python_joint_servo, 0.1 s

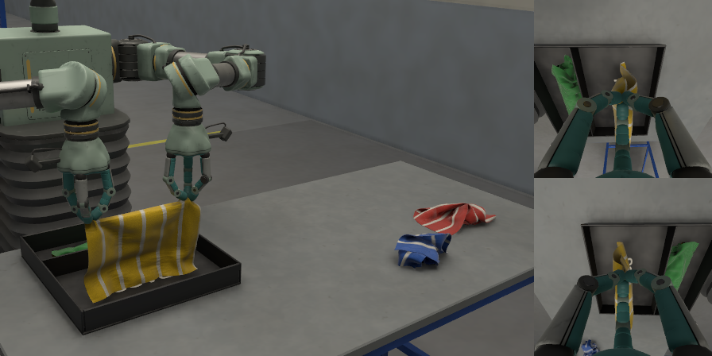R joints 93 25 -86 89 -128 117 55, 545 -110 180, 3 0 -100, -87 50 -3, 1, tips 0 -5 146, 7 8 146, -9 6 144. L joints 94 25 -87 89 -126 115 57, 543 105 179, 3 0 -100, 86 51 2, 2, tips 0 6 146, 6 -6 146, -10 -7 144. Torso joints 395. Base. Camera 1595 -488 655, -75 57 -34, 59 81 4
right.servo_j([1.624, 0.439, -1.494, 1.555, -2.240, 2.034, 0.959])
right.gripper.move(0.001)
right.move_thumb(0.000, -0.005, 0.146)
right.move_index(0.007, 0.008, 0.146)
right.move_middle(-0.009, 0.006, 0.144)
left.servo_j([1.638, 0.433, -1.519, 1.556, -2.204, 2.003, 0.991])
left.gripper.move(0.002)
left.move_thumb(0.000, 0.006, 0.146)
left.move_index(0.006, -0.006, 0.146)
left.move_middle(-0.010, -0.007, 0.144)
torso.move(0.395)
base.move(0.000, 0.000, 0.000)

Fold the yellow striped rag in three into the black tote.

right.servo_j([1.609, 0.420, -1.504, 1.490, -2.254, 1.999, 0.931])
right.gripper.move(0.025)
right.move_thumb(0.000, 0.019, 0.130)
right.move_index(-0.021, -0.012, 0.121)
right.move_middle(0.016, -0.010, 0.124)
left.servo_j([1.619, 0.414, -1.528, 1.492, -2.219, 1.967, 0.963])
left.gripper.move(0.025)
left.move_thumb(0.000, -0.018, 0.129)
left.move_index(-0.023, 0.013, 0.120)
left.move_middle(0.016, 0.009, 0.124)
